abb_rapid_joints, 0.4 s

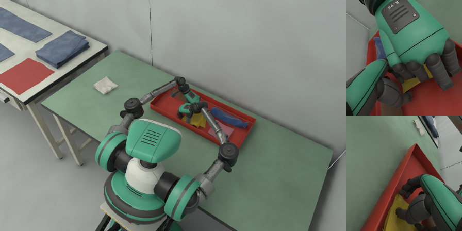R joints 116 14 -93 74 108 -53 -39, 613 110 23, 20 1 -98, -1 100 1, 29, tips 15 24 124, 24 69 125, 6 69 125, -10 40 66, -22 39 59. L joints 107 24 -75 48 112 -80 -70, 698 109 21, 8 -1 -100, 0 100 -1, 28, tips 15 -25 124, 24 -68 125, 6 -68 125, -10 -40 66, -21 -39 59. Torso joints 91. Base. Camera -324 -413 1274, 55 36 -76, 57 -82 3
T_ROB_R: MoveAbsJ [116.0,14.1,-92.6,73.7,108.2,-53.1,-38.9], vmax, fine, tool0;
T_ROB_R: g_MoveTo 29.5;
T_ROB_R: Set_thumb [14.7,24.4,124.2];
T_ROB_R: Set_index [23.9,68.7,125.3];
T_ROB_R: Set_middle [6.2,69.1,125.4];
T_ROB_R: Set_ring [-10.1,40.0,66.0];
T_ROB_R: Set_little [-21.6,38.8,59.3];
T_ROB_L: MoveAbsJ [107.1,24.3,-75.0,48.3,111.7,-79.7,-69.6], vmax, fine, tool0;
T_ROB_L: g_MoveTo 27.6;
T_ROB_L: Set_thumb [15.2,-25.4,124.4];
T_ROB_L: Set_index [24.0,-68.0,125.1];
T_ROB_L: Set_middle [6.3,-68.1,125.4];
T_ROB_L: Set_ring [-9.6,-40.1,65.9];
T_ROB_L: Set_little [-21.3,-38.9,59.3];
Set_torso [91.0];
Set_base [0.0,0.0,0.0];

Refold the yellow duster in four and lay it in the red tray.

T_ROB_R: MoveAbsJ [116.0,14.0,-92.6,73.5,108.3,-53.1,-39.0], vmax, fine, tool0;
T_ROB_R: g_MoveTo 13.6;
T_ROB_R: Set_thumb [14.6,32.0,124.3];
T_ROB_R: Set_index [24.0,59.6,125.4];
T_ROB_R: Set_middle [6.2,59.9,125.4];
T_ROB_R: Set_ring [-10.3,40.1,65.1];
T_ROB_R: Set_little [-21.3,38.8,59.5];
T_ROB_L: MoveAbsJ [107.0,24.2,-75.1,48.2,111.5,-79.7,-69.8], vmax, fine, tool0;
T_ROB_L: g_MoveTo 12.8;
T_ROB_L: Set_thumb [15.3,-33.3,124.5];
T_ROB_L: Set_index [24.0,-61.5,125.4];
T_ROB_L: Set_middle [6.3,-59.1,125.5];
T_ROB_L: Set_ring [-9.6,-40.0,65.9];
T_ROB_L: Set_little [-20.8,-38.9,58.6];
Set_base [-0.1,0.0,0.0];
